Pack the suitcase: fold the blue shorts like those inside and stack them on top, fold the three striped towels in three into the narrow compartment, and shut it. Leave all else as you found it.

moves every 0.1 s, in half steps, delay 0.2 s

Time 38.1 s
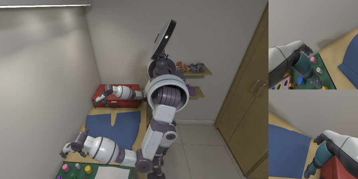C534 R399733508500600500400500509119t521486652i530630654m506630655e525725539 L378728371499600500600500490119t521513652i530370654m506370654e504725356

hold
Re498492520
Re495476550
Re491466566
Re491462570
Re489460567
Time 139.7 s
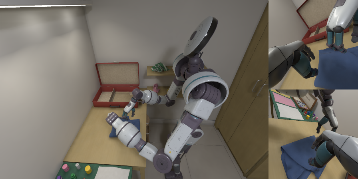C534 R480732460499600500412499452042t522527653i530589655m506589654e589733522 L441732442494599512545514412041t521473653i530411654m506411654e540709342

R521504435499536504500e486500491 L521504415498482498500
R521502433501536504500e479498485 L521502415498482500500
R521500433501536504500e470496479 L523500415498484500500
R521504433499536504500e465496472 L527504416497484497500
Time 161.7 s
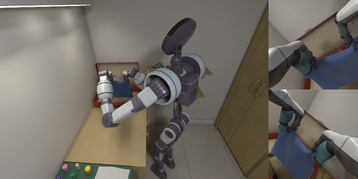C534 R469679554489595528465469588003t522540654i530563655m505564655e565717533 L426680558499595531502531405003t520460653i532437655m506436655e444694422

hold
hold
hold
hold
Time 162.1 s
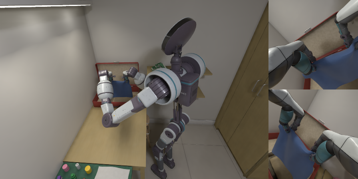C534 R469679554489595528465469588003t522540654i530563655m505564655e565717533 L426680558499595531502531405003t520460653i532437655m506436655e444694422

R503496513502500500500 L503496513502500500500
R506496526 L506496526
R511500543502500500500 L509498543502500500500
R514502554504500499500 L511500554504500499500
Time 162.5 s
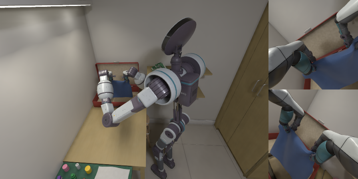C534 R470679557488595529465468588003t522540654i530563655m505564655e566717534 L427679561499595532502532405003t520460653i532437655m506436655e445694424

R515502561506500499500 L513500560506500499500
R514500565506500499500 L515502563506498499500
R516500565506500499500e533494536 L516500565506498499500
R516502565506500501500e537494537 L514500565506500501500
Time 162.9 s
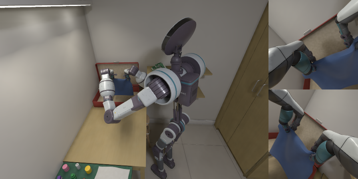C534 R473679570489594533464466587003t522540654i530563655m505564655e571716540 L429680574500594535503535406003t520460653i532437655m506436655e447695435

R516504565506500501500 L514502565506500501500
R516506565506500499500 L514504565506498499500
R517504563508500500500 L514504565508498500500
R517506563508500500500 L514508565510500500500
